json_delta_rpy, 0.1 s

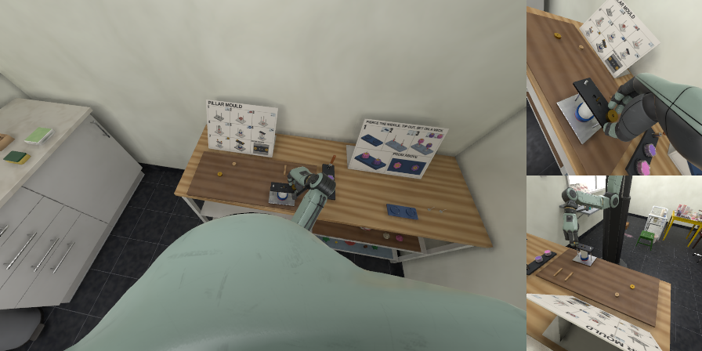R 497 -246 151, 1 0 -100, 99 13 1, 33, tips 20 30 149, 31 82 150, 8 82 149, -13 49 79. Camera 97 -13 979, 51 -10 -86, -19 -98 0

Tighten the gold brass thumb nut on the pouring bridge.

{"arm": {"position": {"x": -0.2, "y": -0.2, "z": -0.7}, "rotation": {"roll": 0.0, "pitch": 0.4, "yaw": 3.9}, "grip": 0.29}}
